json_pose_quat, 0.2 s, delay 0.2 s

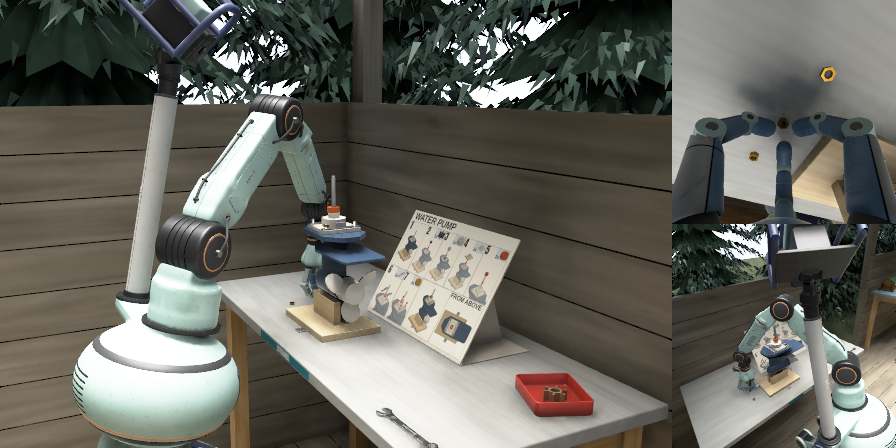R 393 281 741, 0 0 -100, -12 -99 0, 22, tips 0 -19 133, 16 9 133, -17 10 132. Base. Camera -430 -1376 1313, 46 87 -20, 88 -47 0
{"arm": {"position": [0.393, 0.281, 0.741], "rotation": [0.001, 0.998, -0.059, 0.002], "gripper": 0.022, "thumb": [0.000, -0.019, 0.133], "index": [0.016, 0.009, 0.133], "middle": [-0.017, 0.010, 0.132]}, "base": [0.000, 0.000, 0.000]}

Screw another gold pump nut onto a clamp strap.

{"arm": {"position": [0.391, 0.282, 0.722], "rotation": [0.005, 0.998, -0.064, 0.001], "index": [0.017, 0.009, 0.132], "middle": [-0.017, 0.009, 0.132]}}
